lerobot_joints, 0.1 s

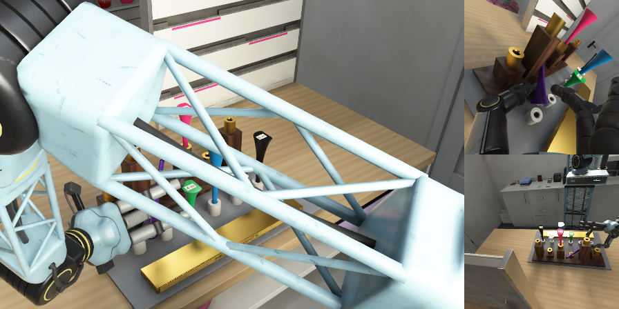R joints -45 63 -18 102 101 -54 39, 758 126 79, 57 -73 -37, -55 -68 49, 36, tips 0 -31 176, 30 125 157, 0 28 178, -30 122 160. Torso joints 666. Camera 34 353 736, 70 -44 -57, -51 -86 3
{"j1.pos": -45.3, "j2.pos": 63.0, "j3.pos": -17.7, "j4.pos": 102.3, "j5.pos": 100.7, "j6.pos": -54.1, "j7.pos": 39.2, "grip.pos": 24, "thumb_x.pos": 0.0, "thumb_y.pos": -31.3, "thumb_z.pos": 175.7, "index_x.pos": 30.3, "index_y.pos": 125.1, "index_z.pos": 156.6, "middle_x.pos": 0.0, "middle_y.pos": 28.5, "middle_z.pos": 177.7, "ring_x.pos": -30.3, "ring_y.pos": 121.9, "ring_z.pos": 159.5, "t1.pos": 666.5}

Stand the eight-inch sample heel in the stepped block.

{"j1.pos": -45.3, "j2.pos": 63.9, "j3.pos": -17.8, "j4.pos": 101.7, "j5.pos": 101.1, "j6.pos": -54.8, "j7.pos": 39.5, "grip.pos": 24, "thumb_x.pos": 0.0, "thumb_y.pos": -31.3, "thumb_z.pos": 175.5, "index_x.pos": 30.3, "index_y.pos": 125.6, "index_z.pos": 156.4, "middle_x.pos": 0.0, "middle_y.pos": 28.8, "middle_z.pos": 177.8, "ring_x.pos": -30.3, "ring_y.pos": 125.2, "ring_z.pos": 156.4, "t1.pos": 666.5}
